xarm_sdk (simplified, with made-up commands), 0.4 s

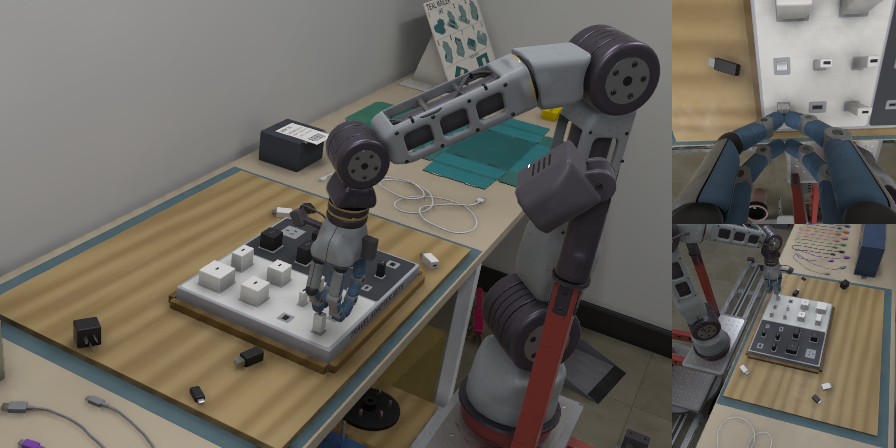R 573 223 102, 3 0 -100, -1 -100 0, 0, tips 18 -7 147, 18 8 147, -18 7 147, -18 -6 147. Base. Camera 108 1214 789, 39 -81 -45, -87 -48 11
arm.set_servo_cartesian([572.7, 223.1, 102.4, 179.8, -1.8, -0.5])
arm.set_gripper_position(0)
arm.move_thumb(18.4, -6.8, 146.9)
arm.move_index(18.4, 7.8, 146.7)
arm.move_middle(-18.4, 7.3, 147.2)
arm.move_ring(-18.4, -6.4, 147.2)
base.move(0.0, 0.0, 0.0)

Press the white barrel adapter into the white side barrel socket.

arm.set_servo_cartesian([571.8, 223.0, 91.6, 179.8, -1.9, -0.5])
arm.set_gripper_position(2)
arm.move_thumb(18.4, 4.6, 141.5)
arm.move_index(18.4, -9.0, 139.4)
arm.move_middle(-18.4, -11.1, 138.9)
arm.move_ring(-18.4, 11.8, 138.9)
base.move(0.0, -0.1, 0.0)
